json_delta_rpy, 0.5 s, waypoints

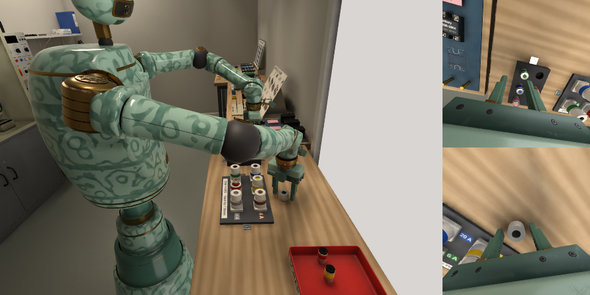R 535 -140 26, 0 0 -100, 66 -75 0, 54. L 530 200 106, 0 0 -100, -21 -98 0, 38. Base. Camera 234 -763 563, 13 88 -46, 98 -18 -6

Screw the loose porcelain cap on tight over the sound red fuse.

{"right": {"position": {"x": -0.5, "y": 0.1, "z": -0.5}, "rotation": {"roll": 0.0, "pitch": -0.1, "yaw": 0.0}, "grip": 0.21}, "left": {"position": {"x": -0.1, "y": 0.0, "z": 0.1}}, "base": {"forward": 0.2, "left": -0.1, "turn_left": 0.0}}
